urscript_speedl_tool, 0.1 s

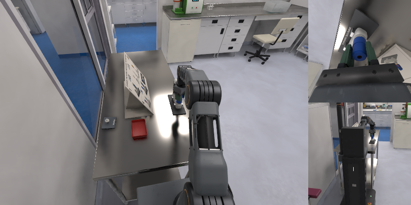R 165 603 651, 1 100 0, -68 1 -74, 32. Base. Head -10 45. Camera 720, 0 71 71, 100 0 0

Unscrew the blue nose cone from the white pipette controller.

speedl(in_tool([0.004, -0.003, -0.001, -0.01, 0.00, -2.11]), a=5)
rq_move(253)
set_base([0.000, 0.000, 0.00])
set_head([0.00, 0.00])
